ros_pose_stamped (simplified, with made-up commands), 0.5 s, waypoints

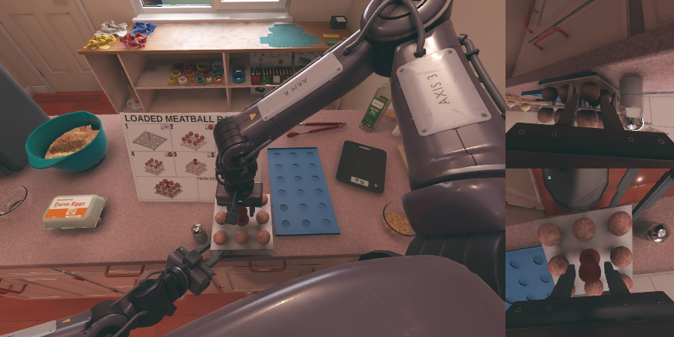R 397 -114 117, 0 0 -100, 44 90 0, 46. L 348 -8 53, 43 -69 -58, 85 52 0, 34. Base. Head -23 53. Camera 124 -29 693, 55 -24 -80, -40 -92 0
right_pose: {position: {x: 0.3969, y: -0.1143, z: 0.1174}, orientation: {x: 0.227, y: 0.974, z: 0.000, w: 0.001}}
right_gripper: {position: 0.0461}
left_pose: {position: {x: 0.3478, y: -0.0078, z: 0.0528}, orientation: {x: 0.433, y: 0.777, z: -0.223, w: 0.399}}
left_gripper: {position: 0.0337}
base: {forward: 0.0000, left: 0.0000, turn_left: 0.000}
head: {pan: -0.410, tilt: 0.920}

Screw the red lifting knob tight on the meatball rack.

right_pose: {position: {x: 0.3971, y: -0.1133, z: 0.1175}, orientation: {x: 0.209, y: 0.978, z: 0.001, w: 0.000}}
right_gripper: {position: 0.0061}
left_pose: {position: {x: 0.3477, y: -0.0076, z: 0.0529}, orientation: {x: 0.433, y: 0.777, z: -0.223, w: 0.399}}
